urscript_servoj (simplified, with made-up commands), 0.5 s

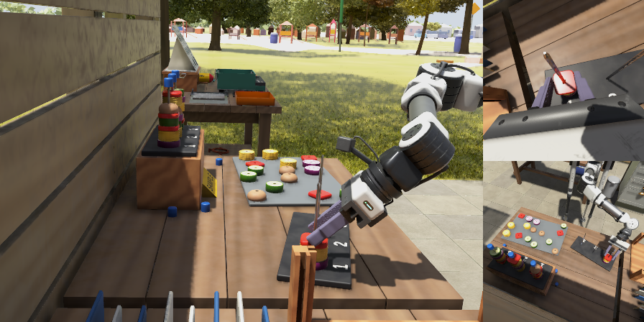R joints 21 97 -103 77 -126 79 94, 958 87 71, 61 -36 -71, -51 -86 0, 41. Torso joints 570. Base. Camera 1359 780 403, -34 -90 -26, -94 34 3
servoj([0.3732, 1.6979, -1.7911, 1.3444, -2.1940, 1.3775, 1.6338])
rq_move(161)
set_torso([0.570])
set_base([0.000, 0.000, 0.0000])

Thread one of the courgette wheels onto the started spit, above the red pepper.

servoj([0.3716, 1.6976, -1.7904, 1.3409, -2.1932, 1.3772, 1.6316])
rq_move(133)
